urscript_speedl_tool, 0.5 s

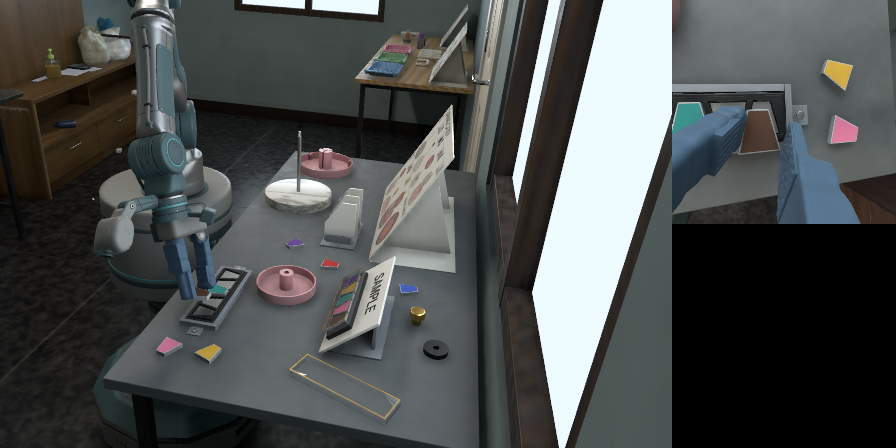R -233 589 874, 25 91 -33, -51 -17 -84, 33. Base. Camera 648, 2 45 89, 100 -5 0

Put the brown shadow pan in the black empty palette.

speedl(in_tool([0.009, 0.003, 0.035, -0.04, -0.12, -0.04]), a=5)
rq_move(184)
set_base([0.000, 0.000, 0.000])
